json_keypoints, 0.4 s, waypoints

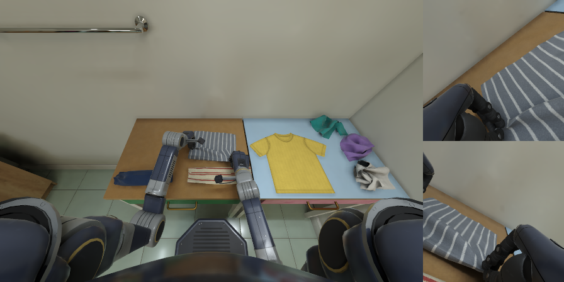R 440 -102 815, 45 10 -89, 89 -11 43, 0, tips 15 35 125, 24 45 124, 7 48 125, -10 43 56, -22 42 51. L 534 106 798, -1 -9 -100, -100 9 0, 0, tips 15 -34 124, 24 -47 124, 6 -47 124, -10 -43 56, -22 -42 51. Base. Head 0 54. Camera 105 0 1448, 58 0 -81, 0 -100 0
{"right": {"points": [386.4, -114.7, 921.8, 430.8, -101.3, 810.7, 448.7, -103.5, 819.4], "thumb": [14.8, 35.4, 124.8], "index": [23.9, 45.3, 124.0], "middle": [6.7, 47.5, 124.8], "ring": [-10.4, 43.3, 55.6], "little": [-21.9, 41.9, 50.7]}, "left": {"points": [535.2, 115.9, 917.8, 524.3, 106.5, 798.2, 544.2, 104.7, 798.2], "thumb": [15.1, -34.4, 123.7], "index": [23.5, -46.6, 124.5], "middle": [5.8, -47.1, 123.6], "ring": [-10.0, -42.7, 56.1], "little": [-21.8, -41.9, 50.6]}, "base": [0.0, 0.0, 0.000], "head": [0.002, 0.951]}

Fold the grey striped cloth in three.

{"right": {"points": [381.8, -115.8, 914.8, 425.9, -102.4, 803.5, 444.3, -104.7, 812.4], "thumb": [15.8, 48.0, 120.8], "index": [22.1, 43.4, 123.1], "middle": [5.9, 42.9, 122.3], "ring": [-10.2, 43.0, 55.6], "little": [-21.5, 41.8, 50.6]}, "left": {"points": [535.4, 115.7, 917.5, 524.5, 106.3, 797.9, 544.4, 104.5, 797.9], "thumb": [15.7, -42.8, 121.4], "index": [21.9, -42.2, 122.7], "middle": [5.9, -46.4, 123.1], "ring": [-10.6, -42.2, 55.6], "little": [-21.4, -41.9, 50.5]}, "base": [0.0, 0.1, 0.000], "head": [-0.001, 0.951]}
